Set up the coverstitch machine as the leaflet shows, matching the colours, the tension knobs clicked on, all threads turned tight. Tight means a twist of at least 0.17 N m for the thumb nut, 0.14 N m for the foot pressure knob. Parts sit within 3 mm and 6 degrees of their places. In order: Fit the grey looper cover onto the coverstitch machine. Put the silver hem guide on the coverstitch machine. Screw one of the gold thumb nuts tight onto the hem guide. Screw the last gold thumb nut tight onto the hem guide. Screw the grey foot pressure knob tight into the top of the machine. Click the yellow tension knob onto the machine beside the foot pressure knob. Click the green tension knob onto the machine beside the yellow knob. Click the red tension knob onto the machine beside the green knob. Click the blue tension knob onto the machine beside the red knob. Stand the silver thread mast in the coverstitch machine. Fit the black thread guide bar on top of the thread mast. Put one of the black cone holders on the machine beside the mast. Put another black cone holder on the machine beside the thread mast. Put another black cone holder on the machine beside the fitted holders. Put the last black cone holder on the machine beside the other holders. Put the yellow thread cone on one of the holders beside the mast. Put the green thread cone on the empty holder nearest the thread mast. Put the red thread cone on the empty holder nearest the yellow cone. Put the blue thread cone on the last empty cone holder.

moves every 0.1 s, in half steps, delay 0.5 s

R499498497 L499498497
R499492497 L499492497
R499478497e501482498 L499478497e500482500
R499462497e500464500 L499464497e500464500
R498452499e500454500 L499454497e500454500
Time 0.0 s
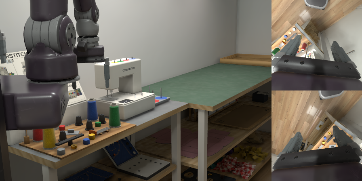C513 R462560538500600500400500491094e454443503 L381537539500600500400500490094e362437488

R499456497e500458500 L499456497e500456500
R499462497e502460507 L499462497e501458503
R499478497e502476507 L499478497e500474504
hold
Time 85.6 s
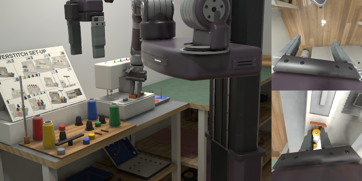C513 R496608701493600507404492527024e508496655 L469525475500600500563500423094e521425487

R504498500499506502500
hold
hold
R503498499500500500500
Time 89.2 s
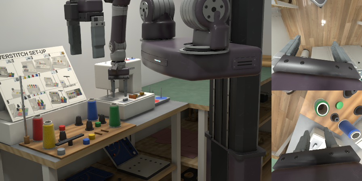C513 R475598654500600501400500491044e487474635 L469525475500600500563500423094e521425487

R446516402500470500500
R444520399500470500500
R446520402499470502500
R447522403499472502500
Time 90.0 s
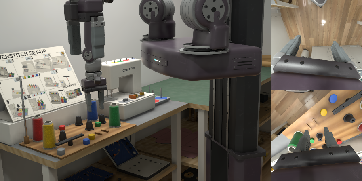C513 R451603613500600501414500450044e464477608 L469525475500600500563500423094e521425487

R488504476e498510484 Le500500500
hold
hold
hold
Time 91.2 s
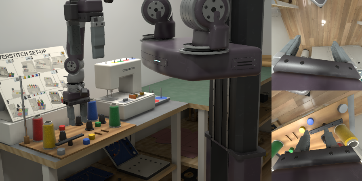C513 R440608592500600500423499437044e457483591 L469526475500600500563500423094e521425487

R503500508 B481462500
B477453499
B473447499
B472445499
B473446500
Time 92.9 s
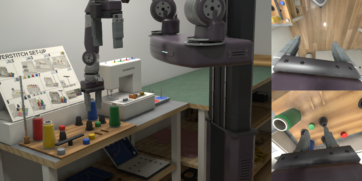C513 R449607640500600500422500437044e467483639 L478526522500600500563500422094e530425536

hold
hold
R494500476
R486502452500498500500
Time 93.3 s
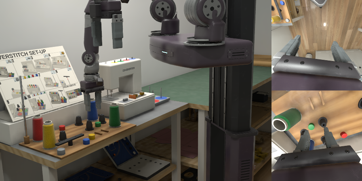C513 R449608641500600499422499437044e467483640 L478525524500600500563500422094e530424536

R477504425500494500500
R472506406500492500500
R471506397500492500500
R469506396499490502500
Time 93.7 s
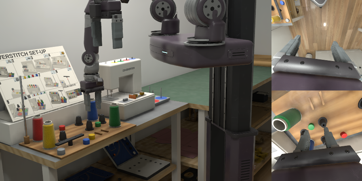C513 R449608640500600500422499437044e467483638 L478526523500600500563500422094e530425536

R467506395499490502500
R467506395498490499500
R469506396498488499500
R469508396497488501500
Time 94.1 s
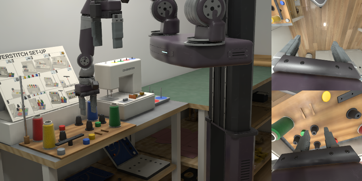C513 R444609624500600500425500434044e465486624 L478525523500600500563500422094e530425536

R467510395497490501500
R467512397497490501500
R469518402499490502500
R474524413499492502500
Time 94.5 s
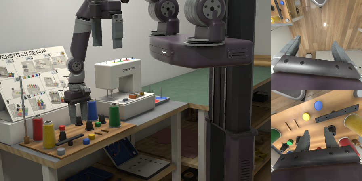C513 R436611599500600501431501428044e464491609 L478525523500600500563500422094e530424536

R482528440
R490526466
R495516485
hold
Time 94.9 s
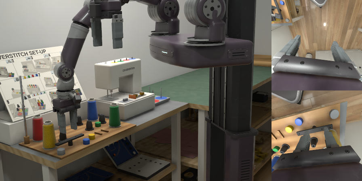C513 R430613580500600501436500423044e465501597 L478526523500600500563500422094e530424536

hold
hold
hold
hold
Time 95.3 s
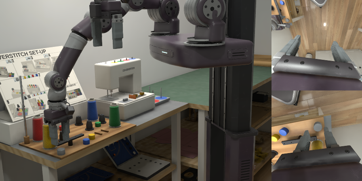C513 R426619568500600501438500422044e466511593 L478526523500600500563500422094e530424536

R501500503
R500498504
hold
hold
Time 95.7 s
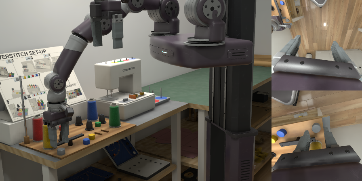C513 R426619568499600500438500422044e466511593 L478526523500600500563500422094e530424536

hold
R504506500
R507514498498498499500
R507520498
R504522500
R504524500
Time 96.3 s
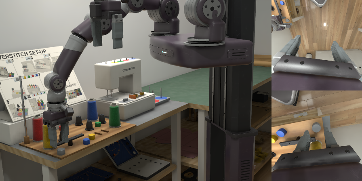C513 R426619568499600500438500422044e466511594 L478526523500600500563500422094e530424536

R504524501
R502516501
R500508500
R502502501
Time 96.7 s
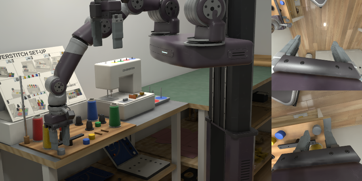C513 R427624568500600500439500421044e466515594 L478526523500600500563500422094e530424536

hold
hold
R501498503500500500477
hold
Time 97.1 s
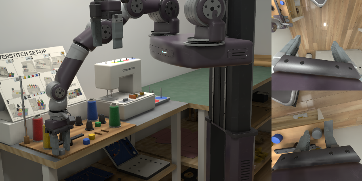C513 R427628568500600500439500421044e467519594 L478526523500600500563500422094e530424536

hold
hold
hold
R502498501500500500490
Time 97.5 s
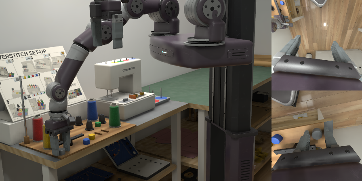C513 R427628568500600500439500421029e467519594 L478526523500600500563500422094e530424536

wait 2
R505480504
R507460509
R512444524
R522438543
R526436566
R528438584
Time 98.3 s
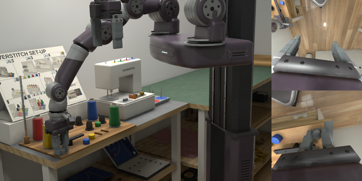C513 R427627568500600500439500421029e467518594 L478526523500600500563500422094e530424536

R529442592
R529444597
R527446598
R527448598
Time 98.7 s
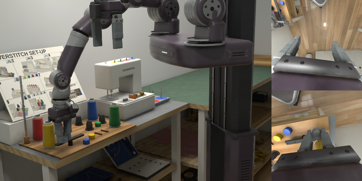C513 R430615576499600499438499421029e466500597 L478526523500600500563500422094e530424536

R527448596
R527448598
R527450598
R527450598
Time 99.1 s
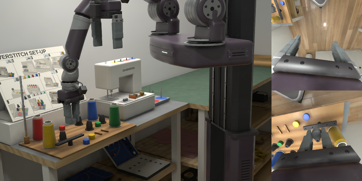C513 R436603596499600499438499421029e466484609 L478526523500600500563500422094e530424536

R527448598
R527448596
R527448598
R525448597
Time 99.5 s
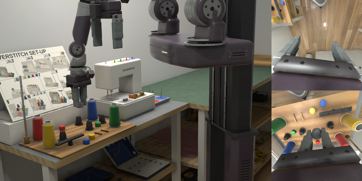C513 R441592616499600499439499421029e469471622 L478526523500600500563500422094e530425536

R525448597
R527450598
R527450598
R527448598
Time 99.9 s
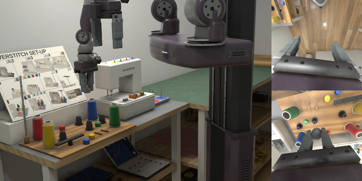C513 R446582636499600499438499421029e475461636 L478525523500600500563500422094e530425536

R527448598
R525450597
R526452600
R527456598503502499500
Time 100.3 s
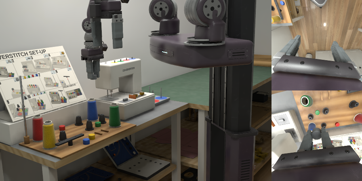C513 R451571657499600499438498421029e483453648 L478525523500600500563500422094e530425536

R526468594
R522484583
R516500564
R510512540
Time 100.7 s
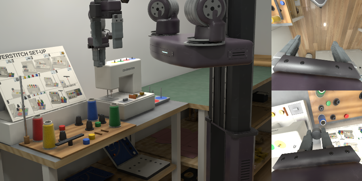C513 R456561677499600499439499421029e491447657 L478525523500600500563500422094e530425536

R505510519
R504502506
hold
hold
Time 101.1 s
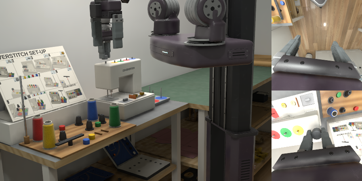C513 R461558695500600499438499422029e495447665 L478525524500600500563500422094e530425536

hold
hold
hold
R503498497
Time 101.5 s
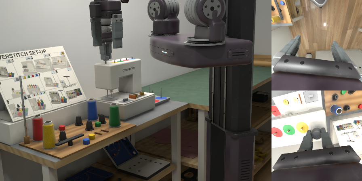C513 R461559697500600500438500422029e494449666 L478525523500600500563500422094e530425536

hold
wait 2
R501498496
R498502495
R498506495e497510497 Le499500502
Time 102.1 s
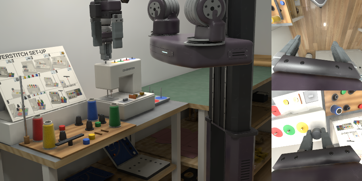C513 R461559697500600500438500422029e494449666 L478525523500600500563500422094e530425536

R500508496
R501508496
R503510499
R503510499
R503510499
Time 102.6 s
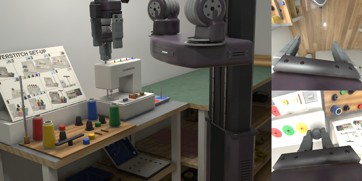C513 R461560696500600500438500422029e494449666 L478525523500600500563500422094e530425536

R503506499
hold
hold
R500498500
